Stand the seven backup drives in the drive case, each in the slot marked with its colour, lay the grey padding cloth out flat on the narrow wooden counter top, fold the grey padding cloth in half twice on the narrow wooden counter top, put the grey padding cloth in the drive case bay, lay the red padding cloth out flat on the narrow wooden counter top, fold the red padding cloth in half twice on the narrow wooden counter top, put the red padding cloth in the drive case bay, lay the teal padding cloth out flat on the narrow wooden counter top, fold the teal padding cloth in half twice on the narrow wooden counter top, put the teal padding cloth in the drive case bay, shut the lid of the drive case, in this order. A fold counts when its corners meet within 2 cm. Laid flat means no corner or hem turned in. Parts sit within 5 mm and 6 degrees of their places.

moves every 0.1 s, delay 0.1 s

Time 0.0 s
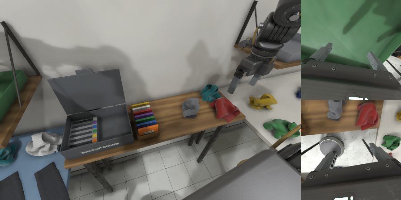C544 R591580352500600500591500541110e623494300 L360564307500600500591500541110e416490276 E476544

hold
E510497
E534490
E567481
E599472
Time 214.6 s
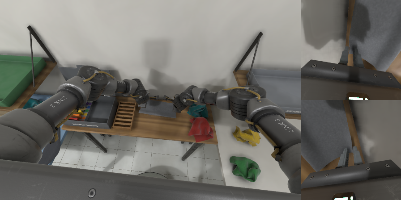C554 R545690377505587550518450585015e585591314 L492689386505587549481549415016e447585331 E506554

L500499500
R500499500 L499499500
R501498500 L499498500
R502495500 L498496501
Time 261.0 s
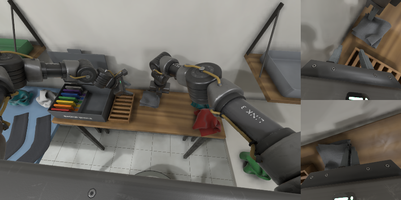C554 R515665378502599514599501483005e542573320 L472650379550579536526525407052e391565325 E506554

R500500500500500500510
R500500500500500500508
hold
hold
hold
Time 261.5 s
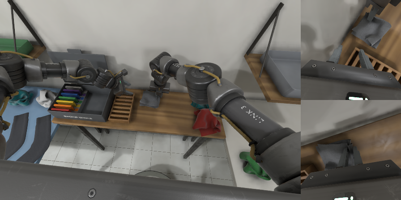C554 R515665378502599514599501483013e542573320 L472650379550579536526525407052e391565325 E506554

hold
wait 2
R501498500
R501495500
R501492500
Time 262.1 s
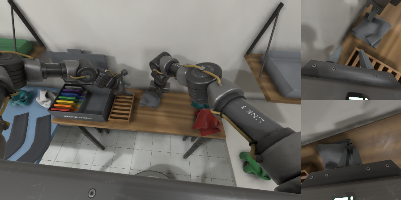C554 R515665378502599514599501483013e543573320 L472650379550579536526525407052e391565325 E506554

R501489499500500500495
R500488500
R497489500500500500493
R493493500500500500493
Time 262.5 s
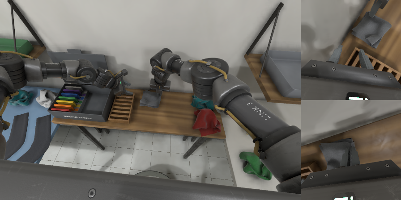C554 R515661378502599514599501483003e546570321 L472650379550579536526525407052e391565325 E506554

R488496501
R487500501
R488504501
R494509501
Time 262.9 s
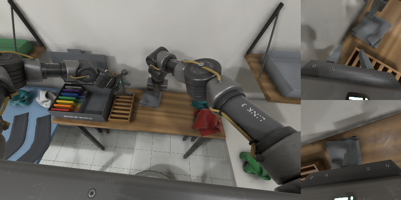C554 R511660378501599514599501483000e538570319 L472650379550579536526525407052e391565325 E506554

R498511500
R503510500
R505509499
R508507499
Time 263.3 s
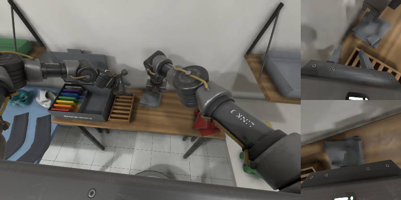C554 R511664378501599514599501483000e533573316 L472650379550579536526525407052e391565325 E506554

R510504499
R512501499
R512500498
R512500498
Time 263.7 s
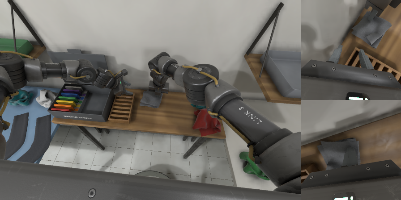C554 R515665378502599514599501483000e540573319 L472650379550579536526525407052e391565325 E506554

R511500498
R511500498
R511499498
R510496497
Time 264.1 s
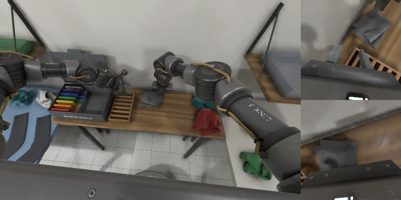C554 R519665377502599514599501483000e549573321 L472650379550579536526525407052e391565325 E506554

R508491497
R506485497
R504480496
R503478495500499500500
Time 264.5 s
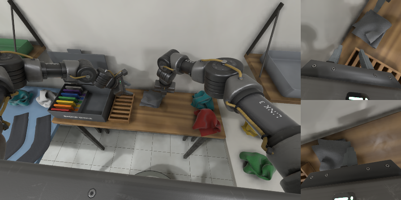C554 R522661376502599514599501483000e556570323 L472650379550579536526525407052e391565325 E506554

R503479495500498501500
R505481494500495502500
R508485492501491502500
R510488492502487503500e534489501
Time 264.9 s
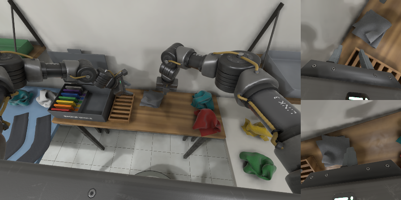C554 R524653373499599515599502488000e565565325 L472651379550579536526525407052e391565325 E506554

R511491491502484504500e535490500
R512491490502483505500
R511491490502483505500
R511491490502483505500
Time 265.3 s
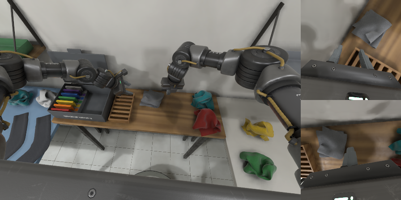C554 R528649370490598517599508510000e579561324 L472650379550579536526525407052e391565325 E506554

R511492490502483504500
R511491490502483505500
R511491490502483505500
R512491490502483505500
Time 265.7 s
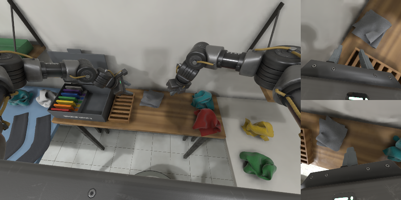C554 R532645366480597517593513534000e592559322 L472650379550579536526525407052e391565325 E506554

R511492490502483504500
R511492490502484504500
R510492491502485504500
R508494493502489503500e515494494
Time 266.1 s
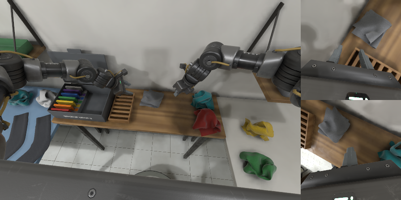C554 R537642362471595514582517555000e603558318 L472650379550579536526525407052e391565325 E506554

R505496495501492502500
R502498497
hold
hold
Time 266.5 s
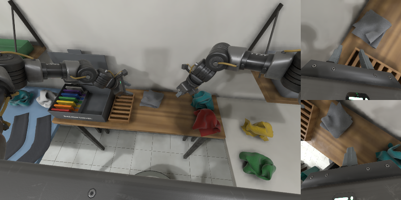C554 R539641360467594512575518563000e608557316 L472651379550579536526525407052e391565325 E506554

hold
L510500500501500501486
L520501501502500503473
L530502502502499504500
L534503502502499504478
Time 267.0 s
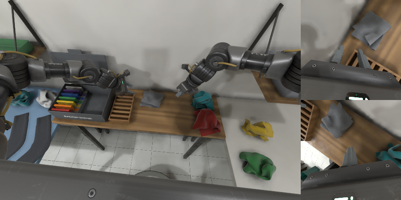C554 R539641360467594512575518563000e608557316 L476651379548579537526527407035e394566327 E506554

R501500500 L538504501502499505500
L537503501502499505487e540501515
L537502502502499505500e542499514
L537503502502499505500e541501511
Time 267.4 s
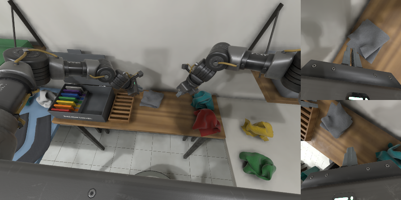C554 R539641360467594512575518563000e608557316 L490652380543581539525531408000e408567333 E506554

L535505502502499504500e539504508
L532508503e535506505
L527511503
L525512503
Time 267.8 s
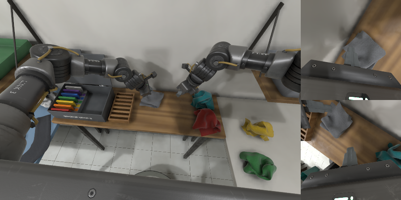C554 R539640360467594512575518563000e608556316 L504654381538583542524534409000e424568336 E506555

L521512502
L517512502
L509513501
L503511500
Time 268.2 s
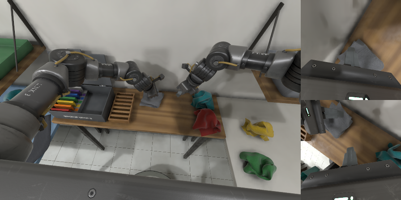C554 R539640360467594512575518563000e608556316 L513659382538583542524534409000e434572336 E506554

L498510499
L496507499
L493504499
L492501498
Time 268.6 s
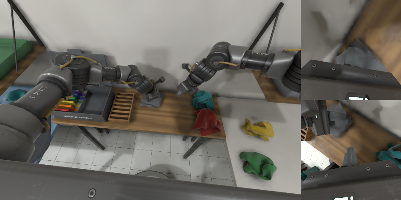C554 R539640360467594512575518563000e608556316 L513664382538583542524535409000e434575335 E506554

L491500497
L490500497
L490500498
L491500498
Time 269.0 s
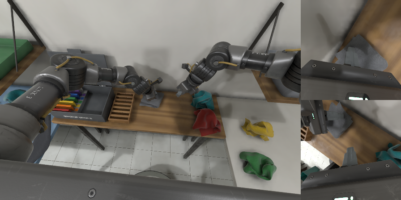C554 R539640360467594512575518563000e608556316 L510664381538583542524535409000e431575335 E506554

L493500498
L494500498
Le498496501
hold
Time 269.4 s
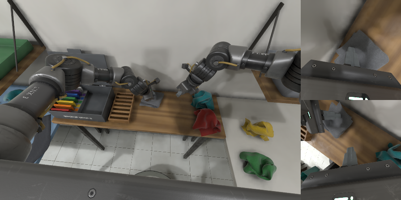C554 R539640360467594512575518563000e608556316 L507664380538582542524535409000e428575335 E506554

L500499500
hold
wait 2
L500501500
L500503500
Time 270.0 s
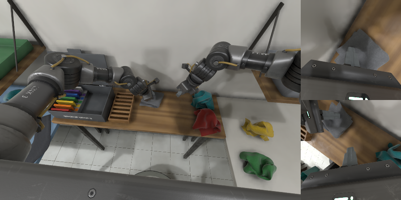C554 R539640360467594512575518563000e608556316 L506664380538582542524535409000e428574335 E506554

L498503499
L496502499
L495500499
L495500498
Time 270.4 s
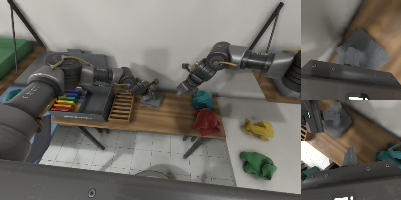C554 R539640360467594512575518563000e608556316 L505665380538583542524535409000e427575335 E506554

L494500498
L494500498
L495500499
L496500499
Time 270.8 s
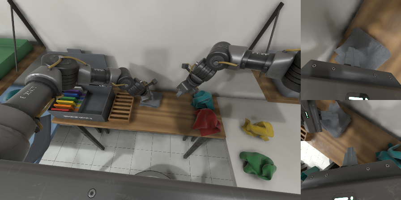C554 R539640360467594512575518563000e608556316 L503665380538582542524535409000e424575334 E506554

L497500499
hold
hold
hold
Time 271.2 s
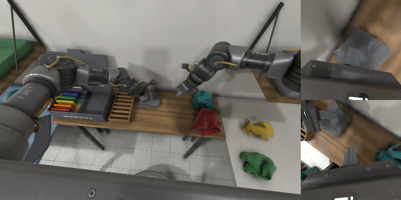C554 R539640360467594512575518563000e608556316 L502665379538582542524535409000e423575334 E506554

L499499499
L498498499
L497498498
L496499498
L495500498
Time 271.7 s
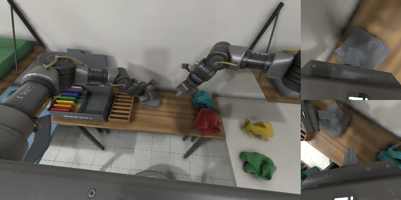C554 R539640360467594512575518563000e608556316 L501664379538583542524535409000e423574334 E506554

L494500498
L495500497
L496500498
L498500499
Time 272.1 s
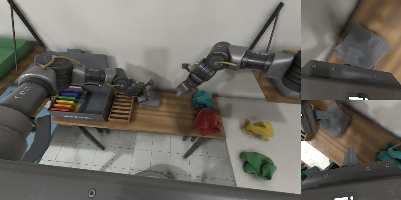C554 R539640360467594512575518563000e608556316 L499664378538582542524535409000e420574334 E506554

hold
hold
L500501499
L499501498
L499501496
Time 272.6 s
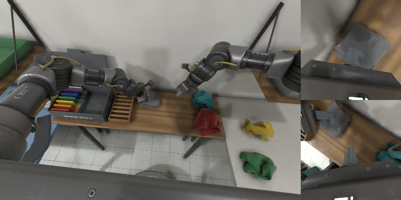C554 R539640360467594512575518563000e608556316 L499665378538583542524535409000e420574334 E506554

L498500495
L499500494
L499500494
L499500494
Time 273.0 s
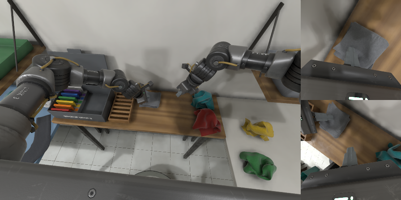C554 R539640360467594512575518563000e608556316 L498665376538582542524535409000e419575333 E506554

L499500495
L499500497
hold
hold
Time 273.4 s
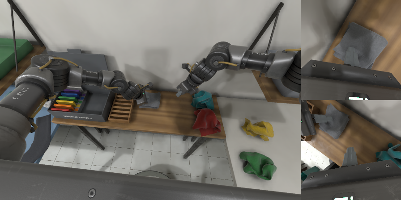C554 R539640360467594512575518563000e608556316 L498665374538582542524535409000e418575333 E506554

hold
L499499499
L498498498
L496498497
L495498496
L495499495
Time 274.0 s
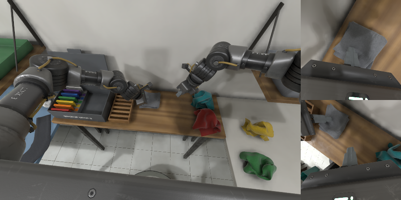C554 R539640360467594512575518563000e608556316 L497664373538583542524535409000e416575333 E506554

L495499494
L495500493e496496500
L495500493e496496500
L496499494e496499499
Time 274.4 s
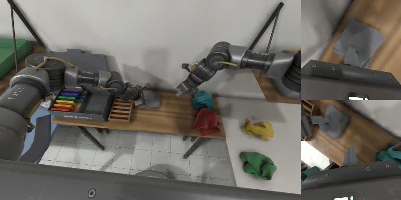C554 R539640360467594512575518563000e608556316 L495664371538583542524535409000e414574333 E506554

L497500493
L498500492
L498500492
L498500492
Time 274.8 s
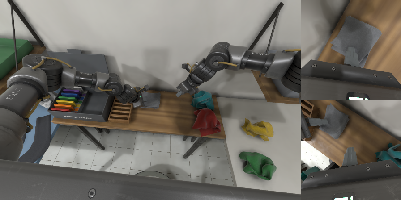C554 R539640360467594512575518563000e608556316 L493664368538582542524535409000e412574332 E506554

L498500492
L499500492
L499500492
L498500492
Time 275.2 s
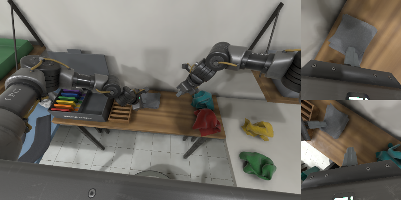C554 R539640360467594512575518563000e608556316 L493664365538582542524535409000e411574331 E506554

L498500492
L498498493
L498496494
L497492496
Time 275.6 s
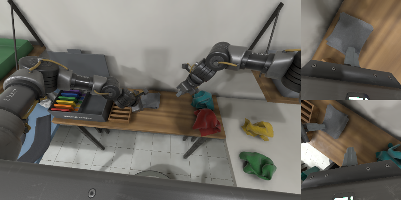C554 R539640360467594512575518563000e608556316 L492664362538582542524535409000e409575331 E506554

L496490498499500501500
L491487501496497501500e496485503
L487485504493494501500e498481504
L484483506490491501500
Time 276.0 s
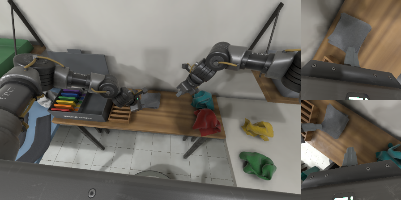C554 R539640360467594512575518563000e608556316 L490660361537584541525533409000e408571331 E506554

L483482507488490501500
L482481508487490501500
L482482508488491501500
L485484507489492501500
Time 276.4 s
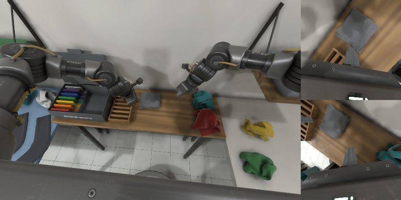C554 R539640360467594512575518563000e608556316 L483653364531590532537519409000e406563333 E506554

L488488506491493501500
L493493503
hold
hold
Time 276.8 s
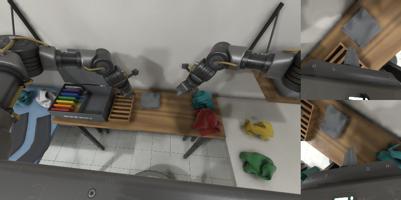C554 R539640360467594512575518563000e608556316 L478648366528593523545509411000e405558333 E506554

hold
L502502498503502502510
L504503495506505505508
L506504492508508507500
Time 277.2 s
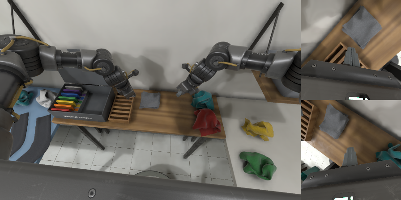C554 R539640360467594512575518563000e608556316 L478648366527593525544512411007e405558333 E506554

L508504491510509508500
L508505490511510509504e519499506
L508506490511510509506e522499506
L508505491511510509500
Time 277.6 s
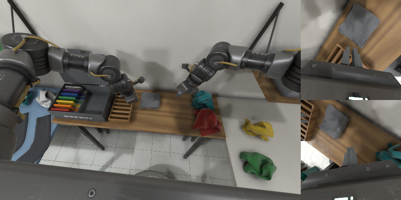C554 R539640360467594512575518563000e608556316 L481650362520592535529529409012e411558335 E506554

L508505491511510509504
L508505490511510509500
L508505490511510509500
L508504491511510509500
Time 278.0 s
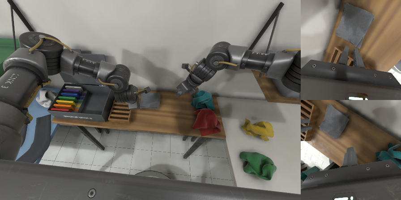C554 R539640360467594512575518563000e608556316 L484652358514587547512545412016e420559337 E506554

L507505491510509508500
L506508495508507506500
L504511500505504504503
L502513505
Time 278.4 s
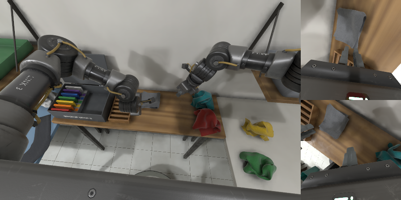C554 R539640360467594512575518563000e608556316 L487655356512582556497557418016e429562338 E506554

L501514507
L501513508
L501512507
L501510505e501504499
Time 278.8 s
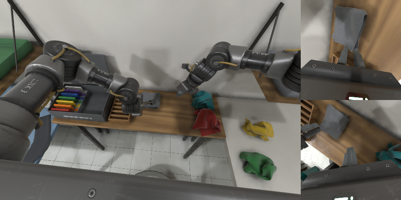C554 R539640360467594512575518563000e608556316 L488660358511582557496557418019e430566337 E506554

L501508504
L501505504
L501505503
hold
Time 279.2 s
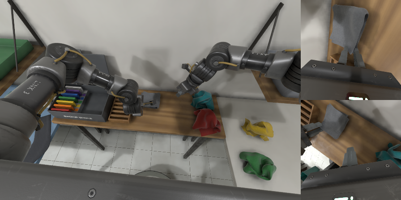C554 R539640360467594512575518563000e608556316 L488664360511582557496557418019e431568337 E506554

hold
hold
L500500501
hold
L500500503
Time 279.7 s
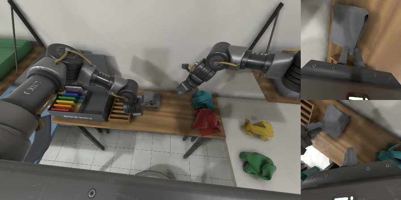C554 R539640360467594512575518563000e608556316 L488664361511582557496557418019e431568337 E506554

L500500504
hold
L500500502
hold
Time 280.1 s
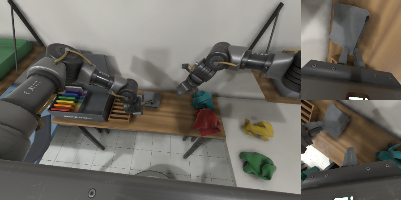C554 R539640360467594512575518563000e608556316 L489664362511582556496557418019e431568337 E506554

hold
hold
L500500500500500500491
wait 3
L500500500500500500497
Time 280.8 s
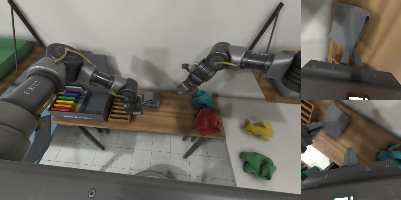C554 R539640360467594512575518563000e608556316 L489664362511582557496557418010e431568337 E506554

hold
L500500500500500500495
hold
hold
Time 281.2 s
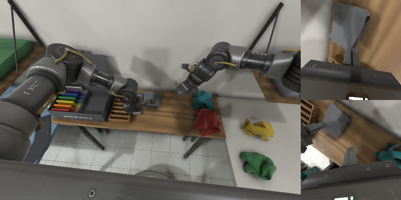C554 R539640360467594512575518563000e608556316 L489664362511582557496557418002e431568337 E506554

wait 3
L500499499
L500499498
L499500496
L499500495
L499500494
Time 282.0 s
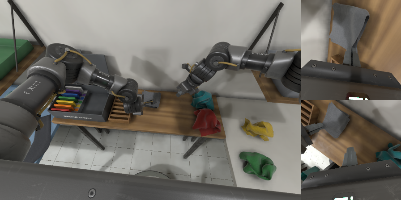C554 R539640360467594512575518563000e608556316 L488664361511582556496557418002e430568337 E506554

L499500494
L500500494
L500500495
L500500496
